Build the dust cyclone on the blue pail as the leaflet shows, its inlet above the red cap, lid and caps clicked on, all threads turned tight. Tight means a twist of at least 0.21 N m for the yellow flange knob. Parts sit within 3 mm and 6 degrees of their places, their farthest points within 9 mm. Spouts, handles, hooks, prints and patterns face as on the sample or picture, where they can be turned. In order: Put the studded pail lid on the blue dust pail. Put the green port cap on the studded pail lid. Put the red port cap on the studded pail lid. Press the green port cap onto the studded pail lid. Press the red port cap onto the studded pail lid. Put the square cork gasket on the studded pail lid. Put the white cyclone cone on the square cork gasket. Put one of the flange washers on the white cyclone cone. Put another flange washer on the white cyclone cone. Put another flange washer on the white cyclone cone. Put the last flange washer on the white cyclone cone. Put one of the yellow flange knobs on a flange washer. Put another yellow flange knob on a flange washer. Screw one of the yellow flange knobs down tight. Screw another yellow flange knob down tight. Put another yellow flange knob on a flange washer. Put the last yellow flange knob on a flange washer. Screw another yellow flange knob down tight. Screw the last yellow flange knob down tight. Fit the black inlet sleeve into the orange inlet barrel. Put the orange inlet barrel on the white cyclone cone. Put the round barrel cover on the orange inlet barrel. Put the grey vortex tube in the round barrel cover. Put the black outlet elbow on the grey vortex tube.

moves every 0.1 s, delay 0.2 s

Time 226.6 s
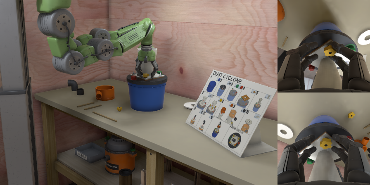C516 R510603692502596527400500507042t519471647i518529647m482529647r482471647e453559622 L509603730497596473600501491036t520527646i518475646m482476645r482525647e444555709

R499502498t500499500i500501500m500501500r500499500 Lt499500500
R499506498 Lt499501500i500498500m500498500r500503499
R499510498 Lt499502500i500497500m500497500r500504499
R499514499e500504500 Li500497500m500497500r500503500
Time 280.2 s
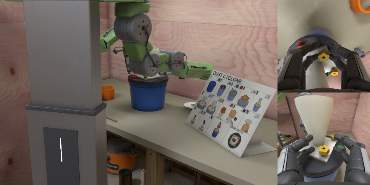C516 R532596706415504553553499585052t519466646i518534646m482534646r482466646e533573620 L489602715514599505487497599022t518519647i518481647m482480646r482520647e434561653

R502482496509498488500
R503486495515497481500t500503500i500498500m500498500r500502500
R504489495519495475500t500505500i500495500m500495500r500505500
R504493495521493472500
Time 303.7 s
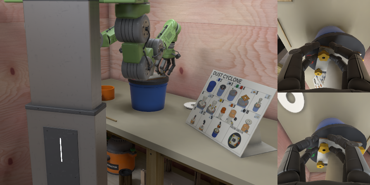C516 R534603703485598514431500428030t518476646i518522646m482524646r482476646e512559626 L491603718515598486568500574030t518524646i518478646m482476647r482524647e437555664

R501499508501448500500t500503500i500497500m500497500r500503500 L498500490500450500500t500497500i500503500m500503500r500497500
R498499508501448500500t500509500i500491500m500491500r500509500 L500499490500451500500t500491500i500510500m500509500r500491500
R497499506501456500500t500512500i500488500m500488500r500511500 L500499491499458500500t500488500i500512500m500512500r500488500
R498499500501492499500t500507500i500495500m500489500r500510500 L499499497499492500500t500498500i500502500m500502500r500498500
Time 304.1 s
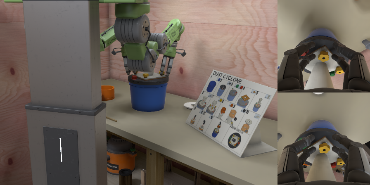C516 R536603707479598496512499401041t518471647i518528647m482529646r482471646e518553640 L489604715520598503490499600041t518528647i518471647m482471647r482529647e431561651

R500499493501531499500t500505500i500494500m500495500r500505500 L497500504500529500500t500493498i500511497m500511497r500488497
R499499490500549500500t500501500i500498500m500498500r500501500 L498500508500546500500t500486494i500522491m500522491r500476491
R498500489500552500500t500505498i500491497m500491497r500508497 L500499508500549500500t500476489i500533483m500534483r500465483
R497500490500552500500t500510496i500485494m500483494r500516494 L502499507500550500500t500481490i500527485m500535482r500464481
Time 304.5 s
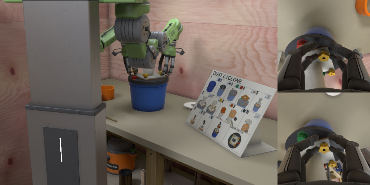C516 R536603707479598498507500400022t518481647i518519647m482522647r482479647e517554636 L489604715520598501495500600021t518519646i518482645m482479646r482522646e432560654

R495500491500552500500t500512495i500483492m500480492r500520492 L503499506500550499500t500490495i500515492m500533484r500466483
R494499492499552500500t500503498i500494497m500486495r500514495 L504498506500549499500t500497498i500505497m500525489r500475489
R493498493499544500500t500494502i500508503m500494498r500506498 L504498504500542500500t500507503i500491504m500510497r500489497
R498499497500508500500t500483504i500521506m500505500r500494500 L500498499501508500500t500520505i500475507m500494501r500505500
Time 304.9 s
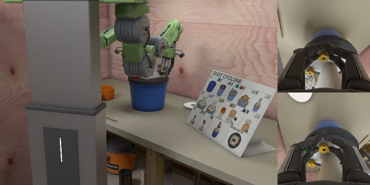C516 R535603704483598512442500418000t518490643i518506642m482521646r482480646e513558627 L490604718517598488557501582000t518508641i518497639m482480646r482521646e435555662

R503499502500470500500t500482503i500523505m500509500r500491500 L495498494501472500500t500522505i500473507m500490501r500509501
R504499506500451500500m500510500r500490500 L493499492501454499500t500515502m500490500r500510500
R503498507500448501500m500506500r500494500 L494500491500451499500m500494500r500507500
R502499508500448500500m500502500r500498500 L496500491500451500500t500501500i500497500m500498500r500502500
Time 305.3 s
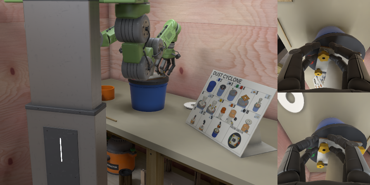C516 R535603704484598512438500421034t518474646i518524646m482526646r482474646e514557628 L490603718516598488561500579036t518528646i518475646m482474647r482526646e435555661

R500499508500448500500t500502500i500497500m500497500r500503500 L498500491499451500500t500499500i500503500m500503500r500497500
R498499508501449500500t500508500i500490500m500491500r500509500 L499500490499451500500t500493500i500509500m500509500r500491500
R497499506501456500500t500511500i500488500m500488500r500511500 L500499491500457500500t500489500i500512500m500512500r500488500
R498499500501492500500t500509500i500495500m500490500r500510500 L499499497500492500500t500489500i500510500m500511500r500489500
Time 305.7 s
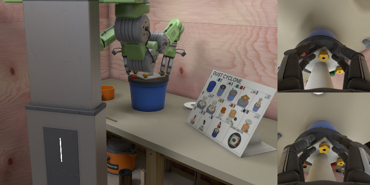C516 R535603707479598496512499401039t518472646i518527647m482529646r482471646e518552640 L489604715521598502491500600042t518530646i518471647m482471646r482529646e431560651

R500498493501530499500t500504500i500496500m500499500r500504500 L498499504499529500500t500496500i500505500m500505500r500495500
R500499490500549499500t500499500m500497499r500501500 L498500508499546501500t500499501i500501500m500502500r500498500
R498500490500553500500t500503499i500492498m500491497r500507498 L500500508500550500500t500497499i500507498m500509497r500491497
R497500490500552500500t500509497i500485494m500483494r500516494 L501500508500550500500t500491496i500515494m500518493r500482493
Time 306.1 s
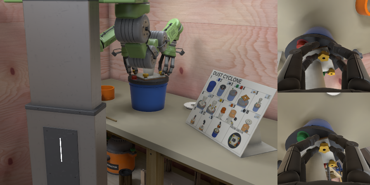C516 R535603707480598498508500400021t518482646i518519647m482523647r482479647e517553636 L489603715521598501494500600021t518519646i518482647m482478647r482522647e432558654

R496499491500551500500t500512496i500482493m500480493r500519493 L502500507500549500500t500488495i500518492m500522491r500479491
R494499492499552500500t500504498i500493497m500486495r500513495 L504499506501549500500t500496498i500507497m500515495r500485495
R493499492499549500500t500491502i500511503m500497499r500502499 L504499504501546499500t500509502i500489503m500503498r500497498
R495499494500530500500t500484503i500521505m500505500r500495500 L502499501500529499500t500516504i500479506m500495500r500505500
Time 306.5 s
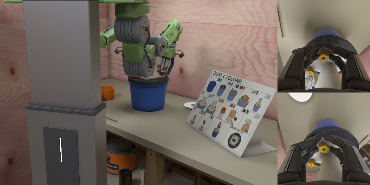C516 R534603704483598512443500418001t518489644i518506642m482521646r482480646e513557627 L490604718516598488557501582001t518511643i518494642m482479647r482521646e436554662

R498499497500510500500t500486503i500520504m500506500r500494500 Lt500514503i500480505m500494500r500505500
Rm500506500r500495500 L499499499501501500500m500494500r500504500
Lm500497500
Rm500501500r500499500e502512506 Li500498500r500501500e500510501
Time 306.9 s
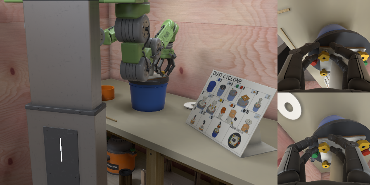C516 R533603702491598518412500453031t518475646i518523646m482525646r482475646e509558621 L491604719510598481586501550032t518525646i518477646m482475646r482526646e440550667

hold
Lr500499500
hold
hold
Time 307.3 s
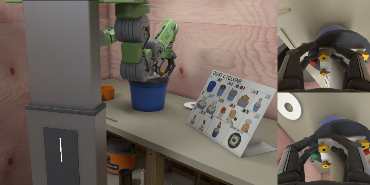C516 R533603702490598518412500453036t518474647i518526646m482527646r482473647e510561622 L491604719510598482586500550037t518526646i518474647m482473646r482527646e440551667

hold
R498498499
hold
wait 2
R503500500500480500500t500496500i500503500m500503500r500497500 L496498496500480499500t500503500i500497500m500497500r500503500e493511494
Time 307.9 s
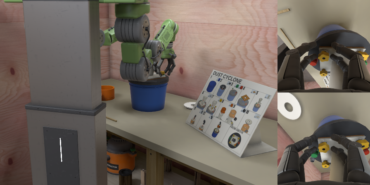C516 R533603702490598518412500452036t518474647i518526646m482527646r482473647e509561622 L491604719510598482586500550037t518526646i518474647m482473646r482526646e440551667

R506501502501459500500 L494498493500460499500
R506500504501450500500t500497500i500503500m500502500r500498500 L493499491500452500500i500497500
R504499506500449500500 L494499491500451500500
R502499508500448500500 L496500491499452500500
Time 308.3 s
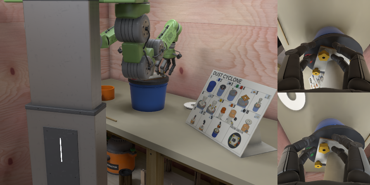C516 R535603703484598513437500422042t518471647i518528646m482529646r482471647e512560625 L490603718517598488561499579041t518529646i518472647m482471646r482528646e437555664

R500499508501447500500t500503500i500498500m500498500r500503500 L497500490499452500500t500498500i500503500m500502500r500498500
R498499508501447500500t500509500i500492500m500492500r500508500 L499500490499452500500t500492500i500509500m500508500r500492500
R497498507501455500500t500512500i500489500m500488500r500512500 L500499491500459500500t500488500i500512500m500512500r500489500
R498498500501492499500t500503499i500497499m500496499r500504499 L499499498500493500500t500498500i500502499m500502500r500499500
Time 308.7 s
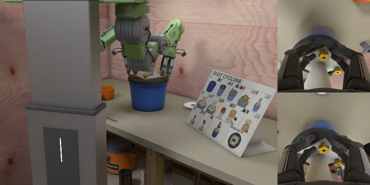C516 R536603706479598497511500401041t518472647i518528646m482529646r482472647e517555637 L489603714521598502492500600040t518528646i518472647m482471646r482528646e432561654

R500499493501532499500t500510496i500485495m500485495r500516495 L498499504500529500500t500494498i500511496m500510497r500490497
R500500489500550500500t500517492i500474489m500472488r500527488 L498499507500545500500t500487494i500521491m500521491r500477491
R499499489500553500500t500524489i500467484m500464482r500536482 L500499507500549500500t500477490i500533484m500533484r500465484
R497499490500553500500t500516492i500477487m500464482r500536481 L502499507500549500500t500481490i500527485m500534482r500464481
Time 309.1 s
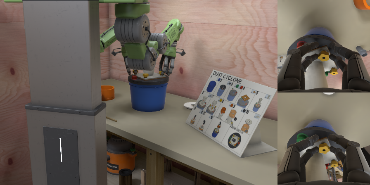C516 R536603706479598501496500400008t518487643i518511642m482521646r482479646e517556635 L489603715521598499506500600014t518516644i518487643m482480646r482522646e432561655

R496499490500553500500t500509495i500487492m500466483r500534482 L503499506500548500500t500489495i500516491m500533484r500465483
R494499491499553500500t500502499i500496498m500475489r500525489 L504498505501548500500t500497498i500506497m500525489r500474489
R494498493499545501500t500492503i500509504m500489497r500511497 L504498504501542499500t500507503i500491504m500510497r500489497
R498498498500508501500t500480505i500525507m500505500r500494500e500508501 L499499499501508499500t500520505i500474508m500493501r500506501e507492510
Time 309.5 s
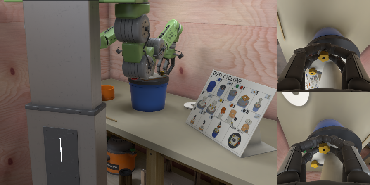C516 R534603703487598516426501433000t518492641i518503639m482521646r482480646e511560624 L491604718514598485571500570000t518509641i518498639m482480645r482521646e438554664

R503499502500469500500t500478505i500527507m500509501r500490501 L494499495501471500500t500521505i500472507m500490501r500509501
R504499506500450500500i500520504m500510500r500489500 L493499492500454500500t500515503m500490501r500510501
R504499507500447500500t500494501m500507501r500493501 L494499491500451499500
R502499508500447500500i500503500m500502500r500498500 L495500491500452500500t500501500i500497500m500498500r500502500
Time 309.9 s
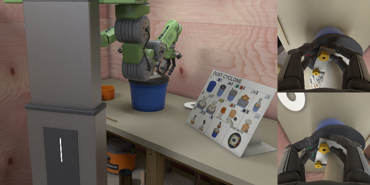C516 R535603703482598512444500417041t518471646i518528646m482528646r482472647e514560628 L490603717518598489554500584040t518529647i518473646m482472646r482528647e435555661

R500499508501447500500t500502500i500498500m500497500r500503500 L497500491499452500500t500497500i500502500m500503500r500496500
R498499508501448500500t500509500i500491500m500491500r500509500 L500499490499452500500t500491500i500509501m500510500r500490500
R497499506501455499500t500512500i500488500m500488500r500512500 L500500491500459500500t500488500i500512500m500512500r500487500
R498498500501491499500t500508500i500492500m500492500r500508500 L499500498500492500500t500495500i500505500m500505500r500496500
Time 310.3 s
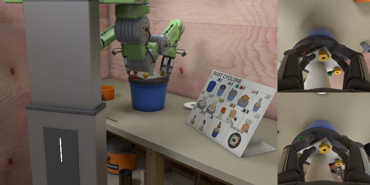C516 R536603707479598495521500402040t518472647i518528646m482528647r482472647e518555640 L489603714521598504484500599039t518527647i518472647m482472647r482527647e431559651

R500499493500531499500t500506498i500491497m500490497r500510497 L498499504499528500500t500492497i500511496m500511496r500488496
R500500490500550500500t500512494i500481492m500478491r500520491 L498499507500545500500t500486494i500521491m500522491r500476490
R498499490500554500500t500519491i500472486m500468485r500531485 L500499508500549500500t500479491i500529486m500532485r500467484
R496498490500553500500t500515493i500478489r500529486 L501498507500549500500m500531485r500467484
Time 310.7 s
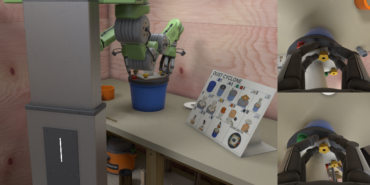C516 R536603706479598501497500400014t518484645i518514644m482522646r482480646e517556636 L489604715521598499506500600012t518515644i518487643m482479646r482521646e431558654

R495498491500553500500t500507496i500489494m500470486 L502498506500549500500t500492496i500512494m500530486r500469485
R493498492500553500500t500501499i500498499m500478490r500520491 L504498505501548499500t500499499i500503499m500522491r500477490
R492498493500545500500t500492503i500510505m500490497r500508497 L504498504501542499500t500508503i500491505m500510498r500490497
R497498498500508501500t500481505i500524507m500505500r500493500 L500498499501508499500t500520505i500477507m500494501r500505500
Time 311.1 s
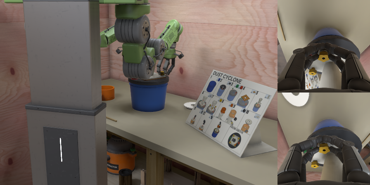C516 R534604703486598516426500433000t518491641i518503639m482521646r482480646e512560624 L491604718514598485571501570000t518508642i518496639m482480646r482520646e437552664

R503498503500469501500t500480505i500526507m500509501r500490501 L495498495501471500500t500521504i500474506m500490500r500510500
R505498506500451500500m500510501r500490501 L493499492500454500500m500490500r500511500
R504499507500447500500t500495501i500508501m500507501r500494501 L493500492500452499500r500507500
R502500507500446500500m500502500r500498500 L495500491500452499500t500501500m500498500r500502500
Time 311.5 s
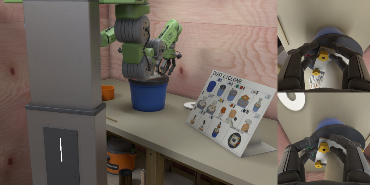C516 R535603703482598512444500417039t518472646i518527646m482528647r482472647e514559627 L490603717517598489554500584039t518529646i518473646m482472646r482528646e435554661

R500499508501447500500t500503500i500497500m500496500r500503500 L498500490499452500500t500498500i500503500m500503500r500497500
R498499508501448499500t500508500i500491500m500490500r500509500 L500500490499452500500t500492500i500509500m500509500r500491500
R497499506501455499500t500512500i500488500m500487500r500512500 L500500492499458500500t500489500i500511500m500512500r500488500
R498499500501491500500t500503499i500496499m500495499r500505499 L499499498500492500500t500492500i500507500m500508500r500492500
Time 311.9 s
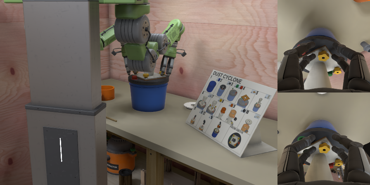C516 R536603707479598495521500402037t518474647i518526647m482527647r482472647e518554640 L489604714521598504484500599038t518528646i518473646m482472647r482528646e430558651

R500499493501531500500t500510496i500485494m500484494r500516494 L498499504500529500500t500494498i500510497m500510497r500490497
R500499490500550500500t500517492i500475488m500472487r500526488 L498499507500545500500t500488495i500520492m500522491r500479492
R498499490500553500500t500522490i500469484m500465482r500534483 L499499508500548500500t500480491i500530485m500534483r500468484
R496498490500553500500i500478489m500465482r500534483 L500499508500549500500t500482491i500525486m500534482r500467483
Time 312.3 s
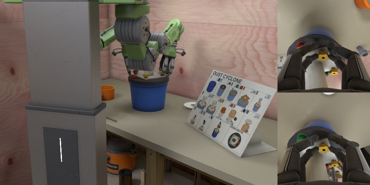C516 R536603706479598499507500400015t518483644i518515644m482521646r482479646e518554638 L490604714521598501497500600019t518518645i518483645m482478647r482521646e431558652

R494498491499553500500t500509496i500487494m500466483r500532484 L502499507501549500500t500490495i500514492m500533484r500469484
R493498492499553500500t500502499i500497499m500475489r500524490 L503498506501548500500t500497498i500504498m500525489r500477490
R492498493500549500500t500490503i500513505m500492497r500507498 L503498504501545500500t500510503i500488505m500508497r500493497
R495498495500530501500t500482505i500524507m500504500r500495501 L502498502500528499500t500518505i500476508m500496501r500505501
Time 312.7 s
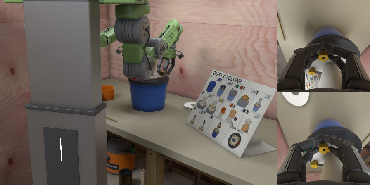C516 R535604703485598514433500426000t518492641i518502639m482521646r482480645e513559626 L491604718516598486565500576000t518508641i518498639m482479646r482520645e436553662

R497498498500510501500t500482505i500524507m500506501r500493501e500508501 Lt500517505i500476507m500494501r500506501e504509505
Rt500489503m500506501r500493501 L498498499501501499500m500494501r500506501
Rr500496500 L498500498
Ri500502500m500501500r500499500 Lm500498500r500501500e502504502
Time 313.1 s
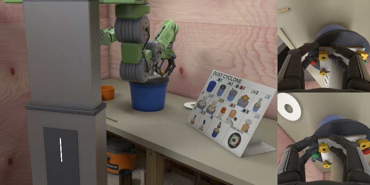C516 R533603702490598519410500455036t518473647i518525647m482526647r482474647e509562621 L492603719511598482586500550035t518526647i518475646m482475647r482525647e440551667

Rt500501500 Lt500499500i500500501
Ri500499500 L499499499500500500500t500499500m500501500
Li500501500
hold
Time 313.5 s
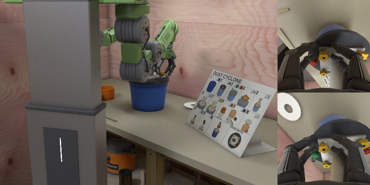C516 R533603702490598519411500455038t518473647i518527647m482527647r482473647e509562621 L492604719511598482586500550037t518527647i518473647m482473647r482527647e440551667

R500499499500497500500t500498500i500502500m500502500r500498500 L498499498500497500500t500503500i500498500m500498500r500502500
R503500500500478499500t500497500i500503500m500503500r500497500 L496499495500480500500i500497500m500497500r500503500
R505501503499457499500 L494500493500462500500e487516485
R505499505500449499500 L493500491500453500500e486519482
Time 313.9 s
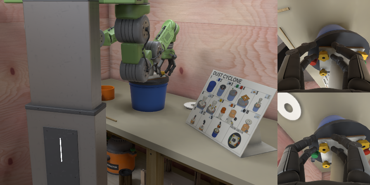C516 R534603702489598518414500450039t518472647i518527647m482528647r482472647e510562621 L491603719512598483584500555039t518528647i518473647m482473647r482527647e440551667

R504498507500448500500 L494500491500451500500
R502499507500448500500 L496500490499450500500
R500499508501449500500t500504500i500497500m500497500r500503500 L498499490499450500500t500497500i500503500m500503500r500497500
R498499508501449500500t500509500i500491500m500491500r500508500 L499499490499451500500t500491500i500509500m500509500r500491500
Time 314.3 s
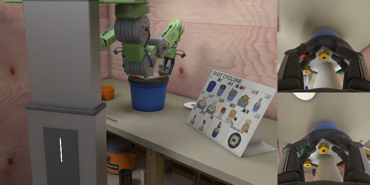C516 R536604704480598505472499404043t518470647i518529647m482530647r482470647e515558631 L490604716520598495528499596042t518529647i518471647m482471647r482530647e434559658

R497498507501455500500t500512500i500488500m500488500r500512500 L500499491500457500500t500488500i500512500m500512500r500488500
R498498500501492499500t500504499i500495499m500495499r500505499 L499500498500492500500t500493498i500510497m500510497r500490497
R500499493500531499500t500513495i500482494m500482494r500518494 L498500505499529501500t500486494i500522491m500522491r500478491
R500500489500549500500t500519491i500473487m500471487r500528487 L498499507499547501500t500480490i500530484m500531484r500467484
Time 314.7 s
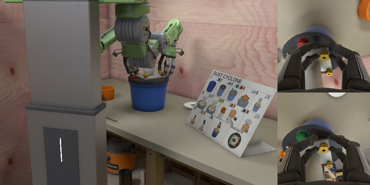C516 R536603707481598493532500405024t518481647i518520647m482522647r482478647e518554641 L490604713520598507470499595021t518519646i518481646m482480647r482523647e431562650

R499499489500552500500t500521491i500471486m500468485r500532485 L500498507500551500500t500483492i500524488
R497499490500552500500t500511495i500484492m500470486r500530486 L501498507500550499500t500492496i500511494m500529486r500470486
R495499491500552500500t500505498i500493497m500474489r500526489 L503498507500550499500t500496498i500506498m500525489r500474489
R493498491500552500500t500499500i500500501m500481493r500519493 L504498506501550499500t500502500i500498501m500518493r500481493
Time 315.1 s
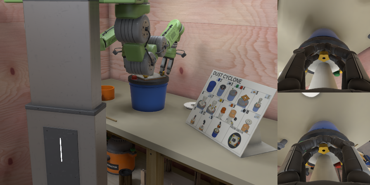C516 R536604704481598507467500406000t518493641i518504640m482520646r482479646e516557632 L490604716519598493533501595000t518508641i518497639m482481646r482521646e433559657

R494499493500545500500t500491503i500510504m500492498r500509498 L504498504501543499500t500509503i500488505m500507498r500492498
R498499498500508500500t500481504i500523506m500506500r500495500 L500498499501508500500t500519505i500475507m500493501r500505501
R503499503499469500500t500479504i500525505m500510500r500491500 L495498494501471500500t500519504i500475506m500490501r500509501
R505499506499451500500t500486502i500518503m500511500r500490500 L493499492501453499500m500489500r500510500
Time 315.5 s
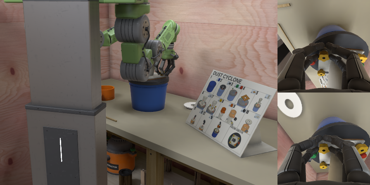C516 R534604702488598517419501441012t518484644i518512644m482521646r482478646e510560622 L491604718512598483579501561014t518517644i518487644m482479646r482522646e439552666

R504499507500448500500m500507501 L494500492500450499500m500493500r500506500
R502499507500448500500m500502500r500498500 L496500491499450500500t500501500i500498500m500498500r500502500
R500499508500449500500t500502500i500497500m500497500r500503500 L497500490499450500500t500498500i500503500m500503500r500497500
R498498508501449500500t500508500i500491500m500491500r500509500 L499500490500450500500t500492500i500509500m500509500r500491500
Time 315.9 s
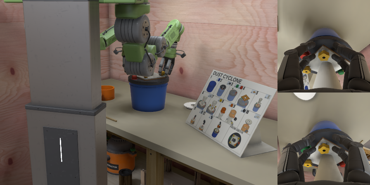C516 R536604705480598503482499402044t518470646i518530647m482531647r482469646e516556633 L490604715520598497519500598044t518530646i518470646m482469646r482531646e433559656

R497498506501456500500t500512500i500488500m500488500r500511500 L500499491500458500500t500489500i500512500m500512500r500488500
R498499500501492500500t500505500i500496500m500495500r500505500 L499499497499493500500t500492500i500507500m500508500r500492500
R500499493501530499500t500507498i500489497m500489497r500511497 L498500504499529500500t500495498i500509497m500510497r500490497
R500500490500549499500t500514494i500478490m500477490r500522491 L498500508500547500500t500488495i500519491m500520491r500478491
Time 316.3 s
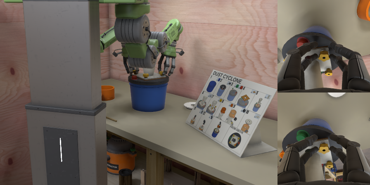C516 R536603707480598493532500405025t518480646i518520647m482523647r482478646e518553641 L490604713520598506470500596024t518520646i518480646m482479647r482523647e431561650

R498500490500552500500t500522490i500467483m500466483r500534484 L500499508500550500500t500481490i500530484m500532483r500467483
R496499490500552500500t500519491i500473485m500465482r500535482 L502499507500550500500t500482491i500526486m500533482r500465482
R495498490500552500500t500510495i500485492m500467484r500532484 L503498507500550500500t500490495i500515492m500532483r500467483
R493498492500551500500t500503498i500495498m500475490r500524490 L504498505501550499500t500497499i500505498m500524489r500475489
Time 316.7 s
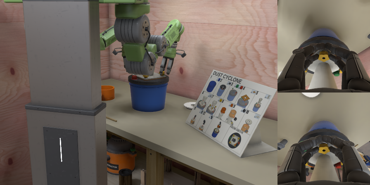C516 R536604704482598509458500409000t518492642i518502639m482520646r482480645e514557629 L490604716518598491541501591000t518509641i518498638m482481645r482521645e434556660

R493498494500544500500t500493502i500509504m500489497r500510497 L504498504501543499500t500507503i500490505m500509497r500489497
R497498498500508501500t500481505i500526508m500506501r500494501 L500498499501508500500t500520505i500474508m500493501r500506501
R502499503500470501500t500479505i500528507m500509501r500490501 L495498494501471500500t500520504i500472507m500490501r500509501
R504499505500452500500m500511501r500490501 L493499492501453499500t500514503m500489501r500511501
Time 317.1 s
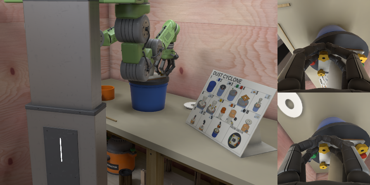C516 R534604702489598517416501445001t518488643i518505641m482521646r482479646e510559622 L492604718511598482582501557002t518512643i518495640m482479646r482521646e439552666

R504499506500448500500t501494500m500507500r500493500 L493500491500450499500i500491501m500493500r500507500
R502499508500448500500i500503500m500502500r500498500 L495500491499450500500m500498500r500502500
R500499508500448500500t500503500i500497500m500496500r500504500 L498500491499450500500t500497500i500502500m500503500r500497500
R498499508500448500500t500509500i500491500m500490500r500510500 L500500490500450500500t500491500i500508500m500509500r500490500
